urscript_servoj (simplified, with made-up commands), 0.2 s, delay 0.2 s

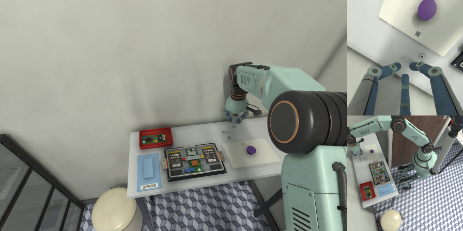R joints -2 35 65 -11 67 -97, 607 -23 866, 3 -17 -98, -23 96 -18, 23, tips 0 -19 147, 17 10 147, -17 10 147. Torso joints 134. Base. Camera 69 217 1389, 73 6 -68, 8 -100 0
servoj([-0.0342, 0.6175, 1.1309, -0.1976, 1.1688, -1.6916])
rq_move(215)
set_thumb([0.000, -0.019, 0.147])
set_index([0.017, 0.010, 0.147])
set_middle([-0.017, 0.010, 0.147])
set_torso([0.134])
set_base([0.000, 0.000, 0.0000])

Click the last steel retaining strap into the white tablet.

servoj([-0.0728, 0.6251, 1.1167, -0.2017, 1.1829, -1.6545])
